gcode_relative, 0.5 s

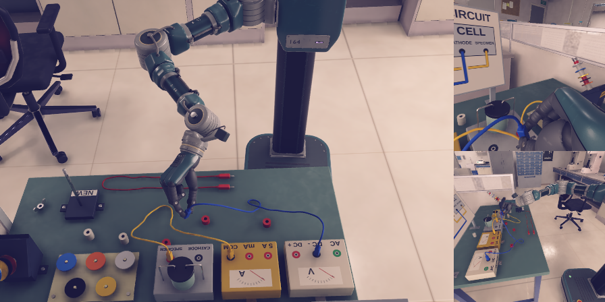R 729 -285 148, 57 19 -80, 64 -72 29, 0, tips 14 36 124, 16 57 125, 7 45 62, -10 43 56, -22 42 51. Base. Camera 1321 -95 1039, -66 -9 -75, -9 100 -4

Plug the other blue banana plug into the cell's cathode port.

G91 G1 X16.0 Y12.5 Z-40.3 A12.9 B-4.3 C-9.1 S0.2
